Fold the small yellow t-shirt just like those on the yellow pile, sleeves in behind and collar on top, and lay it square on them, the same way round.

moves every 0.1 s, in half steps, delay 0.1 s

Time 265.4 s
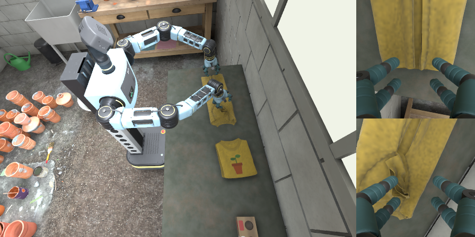C560 R546729409534592519579461547049t519467631i519532631m481532631r481468631e468668350 L535732478514599501401514491046t519531631i519469631m481469631r481531631e458664507

L498496500
R496498497
R496498497
Rt500501500
R492500497500498500500
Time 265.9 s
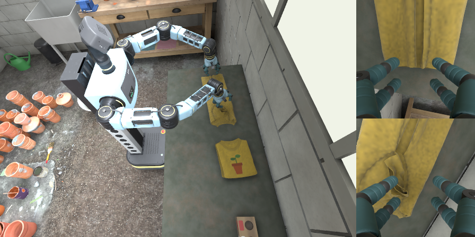C560 R546729409534592520580461546049t519467631i519532631m481532631r481468631e468668350 L535731478514599501401514491046t519531631i519469631m481469631r481531631e458663507

R486502496500496498500i500499500m500499500r500501500
R478506495503492496500t500505499i500492499m500492499r500508499
R471510492505488495500t500505500i500495500m500495500r500505500
R467516493505484495500t500507499i500491499m500490499r500509499
R467520493505482495500t500514496i500480494m500480494r500520494
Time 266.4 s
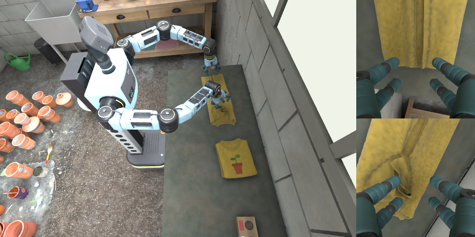C560 R542730409535591523575458550038t519473631i519527631m481527631r481473631e468669343 L535732478514599501401514491046t519531631i519469631m481469631r481531631e458663507

R473522494505482495500t500503499i500495499m500495499r500504499
R478524495505482495500t500508498i500488497m500489497r500511497
R486528496505486495500t500496502i500508503m500508503r500493503
R492528497505490495500r500494503
R496528499505494495500
